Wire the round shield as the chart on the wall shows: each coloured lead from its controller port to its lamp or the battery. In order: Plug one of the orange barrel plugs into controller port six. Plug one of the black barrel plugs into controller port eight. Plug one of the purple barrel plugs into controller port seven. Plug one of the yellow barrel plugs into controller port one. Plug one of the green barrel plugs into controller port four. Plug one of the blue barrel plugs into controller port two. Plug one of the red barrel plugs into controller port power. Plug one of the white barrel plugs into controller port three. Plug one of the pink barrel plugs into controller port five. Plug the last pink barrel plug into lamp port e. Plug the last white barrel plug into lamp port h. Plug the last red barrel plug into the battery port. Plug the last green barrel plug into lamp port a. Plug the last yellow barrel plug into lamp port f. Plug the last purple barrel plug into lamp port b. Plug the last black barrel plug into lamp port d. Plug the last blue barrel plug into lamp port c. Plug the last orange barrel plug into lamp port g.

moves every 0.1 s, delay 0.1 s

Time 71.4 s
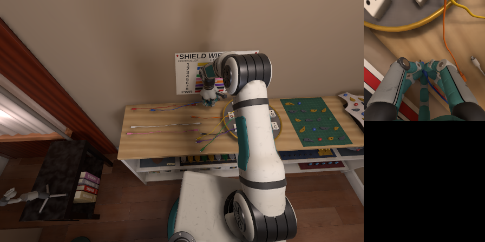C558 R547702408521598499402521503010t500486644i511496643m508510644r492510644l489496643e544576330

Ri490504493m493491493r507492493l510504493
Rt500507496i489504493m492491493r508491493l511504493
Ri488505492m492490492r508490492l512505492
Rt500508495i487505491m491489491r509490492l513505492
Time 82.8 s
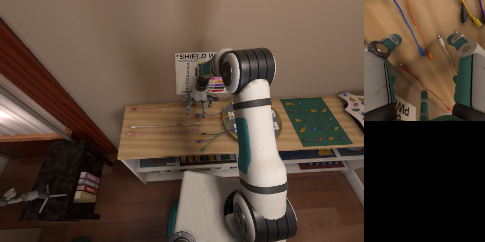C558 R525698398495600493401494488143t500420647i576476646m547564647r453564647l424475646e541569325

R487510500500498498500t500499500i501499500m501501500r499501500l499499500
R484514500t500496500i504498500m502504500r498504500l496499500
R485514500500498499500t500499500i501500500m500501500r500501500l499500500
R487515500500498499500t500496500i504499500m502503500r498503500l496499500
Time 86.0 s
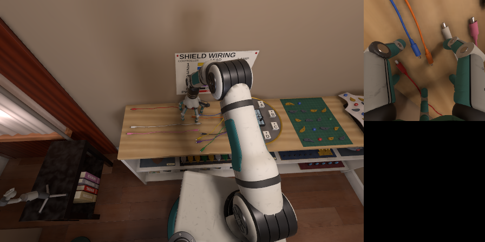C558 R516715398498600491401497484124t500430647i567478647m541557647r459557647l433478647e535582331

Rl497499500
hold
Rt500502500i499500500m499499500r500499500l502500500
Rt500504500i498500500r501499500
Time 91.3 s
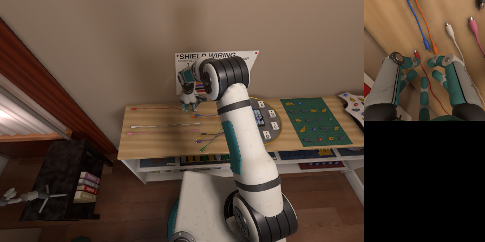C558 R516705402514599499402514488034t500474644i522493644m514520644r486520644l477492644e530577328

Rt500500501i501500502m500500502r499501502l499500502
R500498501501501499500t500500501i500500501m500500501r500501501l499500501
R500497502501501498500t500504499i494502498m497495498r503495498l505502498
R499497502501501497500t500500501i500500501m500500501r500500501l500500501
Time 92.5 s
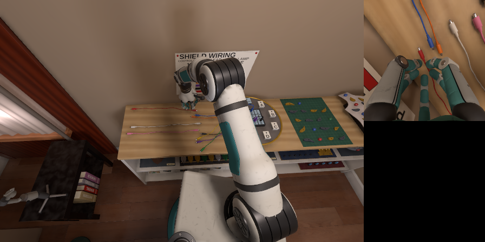C558 R516704405521598503403521490025t500479646i519494647m511516646r488517646l481493646e528578328

R504507500500506500500
R508514501500511500500
R510518502500514500500
R509518501500514500500
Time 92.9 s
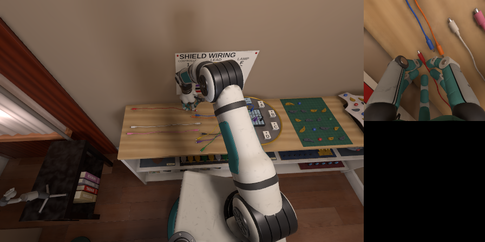C558 R518708405521598500402521501026t500479647i520494647m512517647r488517647l480493647e529581329

R506517500500509501500
R503514499
R506508498
R509503497t500502500i498501500m499499500r501498500l502501500
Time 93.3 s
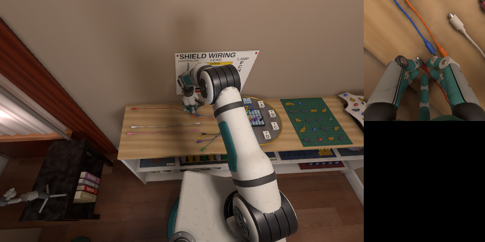C558 R520715406520598498403521512026t500479646i520494647m512517647r488517647l480493647e529587332

R508503497i497501499m498498499r501497499l503501499
R505503498t500503499i494502497m496495497r503495497l506502497
R504501499t500503499i493502497m496494497r504494497l507502497
R504501498l506502497
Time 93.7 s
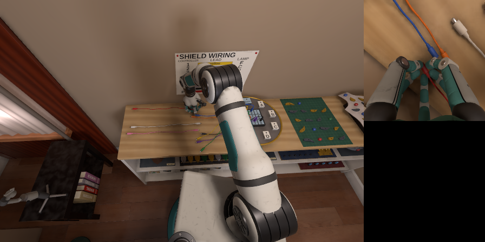C558 R522716406521598498403521512019t500482645i516495645m510514645r490514645l484495645e531587333

hold
hold
hold
R502499499t500502499m497496498r502497498
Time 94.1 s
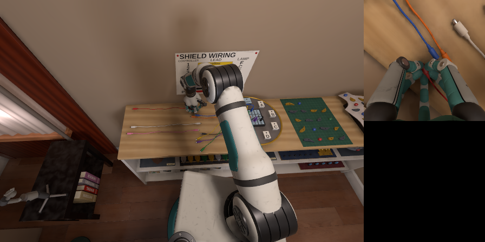C558 R523716406520598498403520512016t500483645i513496644m510514645r491512645l489496643e531587333

R502496498
R501488498
R500480499t500503499i497501498r503497498l501501499
R500470499t500503499i496502498m497496498r504496498l503501499
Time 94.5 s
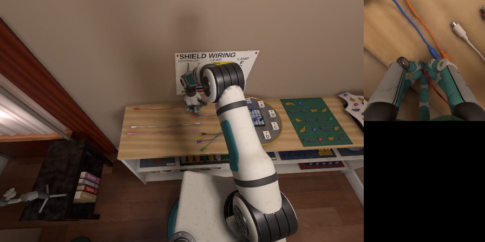C558 R523713405520598498403520512013t500485644i512496644m509511644r491511644l489496643e531585332

R501466499t500503498i495502497m496495497r504496497l504502498
R501477499t500504498i494502497m495494496r505495497l506502497
R501492499t500505498i493502496m495493496r505494496l507503497
Rt500505498i492503495m494493495r506493495l508503496
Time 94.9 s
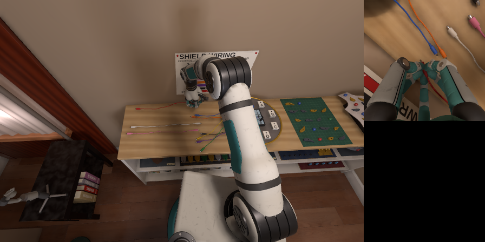C558 R523702405520598498403520512010t500486644i511496643m508510644r492510644l489496643e532578329

Ri491503495m494492495r506492495l508503495
Rt500506497i490504494m493491494r507492494l510503494
Rt500507496i489504493m492491493r507491493l511504493
Ri488505492m491490491r508491492l511504492
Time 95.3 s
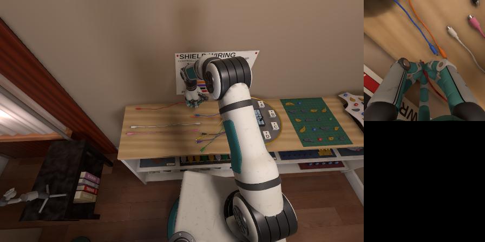C558 R523702405520598498403520512009t500487644i511496643m508510644r492509643l490496643e532578329

R504497498t500508495i487505491m491489491r509490491l513505491
R519485495501500505500i486505490m490489490r509489491
R536471492502500511500t500509494i485506490m490488490r510489491l514505490
R545464490502500514500t500510494i484506489m489487489r510488490l515505489
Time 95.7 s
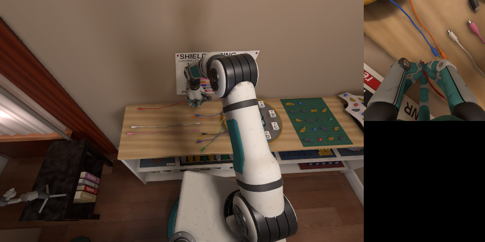C558 R529699404515599499402516512008t500488644i510496643m507509643r492509643l490496643e535575327

R546465490501499514500i483506488m489486488r511487489l517505488
R545466490501499514500t500511493m488486487r512486488l518506487
R544467490501500513500i482507486m487485486r512486487l518506486
R546470489501500513500t500512492i481507485m487484485r513485486l519506485
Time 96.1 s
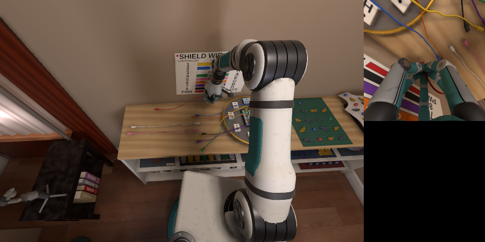C558 R547684400494600501401494511007t500488643i510496643m507509643r493508643l490497643e550561319

R549475489501500514500t500513492i480507485m486483485r513484486l520507484
R553484489502500514500i479507484m486483484r514484485l521507484
R555493488502499513500t500514491i478508483m485482483r515483484l522507483
R555496487502499513500t500514490i477508482m485481482r515482483l523507481
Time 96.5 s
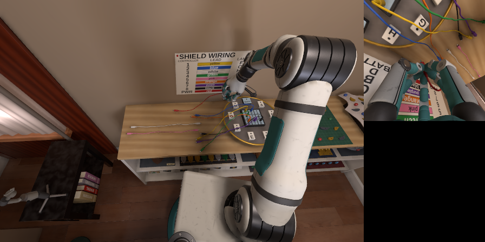C558 R568675396474597504404474511007t500488643i510496643m507509643r493508643l491497642e564555313

R555497488501500514500t500515490i476508481m484481481r516482482l524507481
R555497488501500513500t500516489i476508480m483480480r516481481l525508479
R555497487502500513500i475509479m483479479r517480480
R553498483502500513500
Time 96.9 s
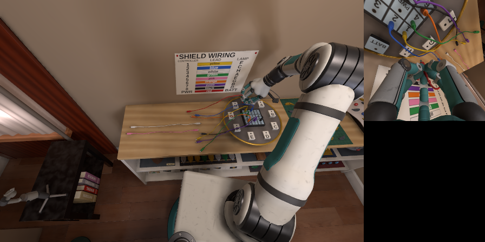C558 R591674391456589506411455509006t500489643i510497643m507509643r493508643l491497642e579559312

R549502481502499513500
R534516484501499509500l526508478
R518531489500500505500
R505537495
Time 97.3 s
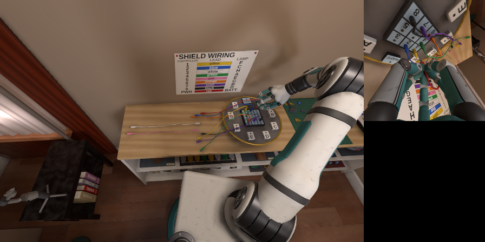C558 R608678385442581507419441508006t500489643i510497643m507509643r493508643l491497642e594568312

R501534498
R499520499
R499506499
hold
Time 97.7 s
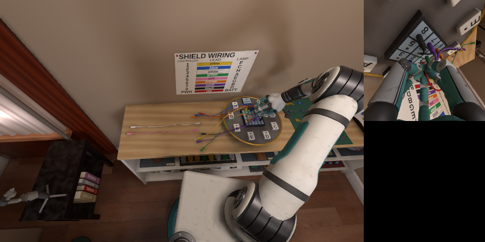C558 R609690384441580507420441508006t500489643i510497643m507509643r493508642l491497642e598576315

hold
hold
hold
hold
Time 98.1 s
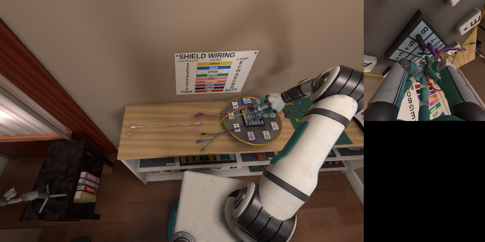C558 R609690384441581507420441508006t500489643i510497643m507509643r493508642l491497642e598576315

R499499499
hold
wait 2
R500505499501500499500i474509478m482480479r518481480l526508477
R500511498
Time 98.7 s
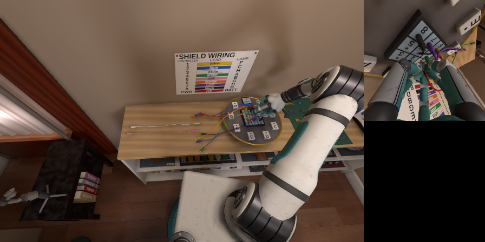C558 R609690384441581507420441508006t500489643i510497643m507509643r493508642l491497642e598576315

R499511498501500499500
R500508499t500518487m483478478r517479479l525509479
R499507499
R499507499
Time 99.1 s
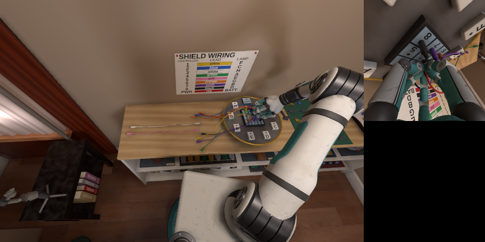C558 R609694384442581508419442507006t500489643i510497643m507509643r493508642l491497642e598577316

R499508499
R499509500
R499509500
R498508499
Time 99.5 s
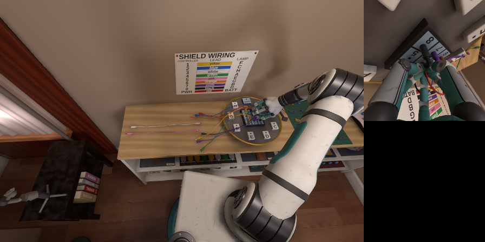C558 R609697384442581508419442507006t500490642i510497643m507509643r493508643l491497642e599579317

R498505499
hold
hold
hold
